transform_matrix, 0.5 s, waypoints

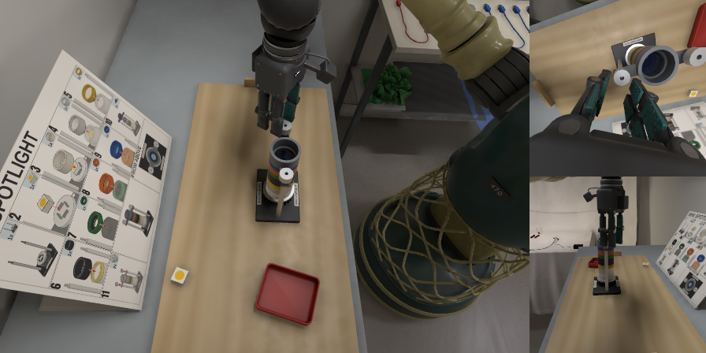R 690 -264 212, 0 1 -100, 84 54 0, 34. Camera 895 86 655, -25 -46 -85, -91 41 5
matrix: -0.542 0.840 -0.001 0.690 0.840 0.542 0.009 -0.264 0.008 0.004 -1.000 0.212; gripper: 0.034

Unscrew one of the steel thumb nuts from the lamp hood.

matrix: 0.389 0.921 0.004 0.671 0.921 -0.389 0.007 -0.264 0.008 0.000 -1.000 0.212; gripper: 0.030
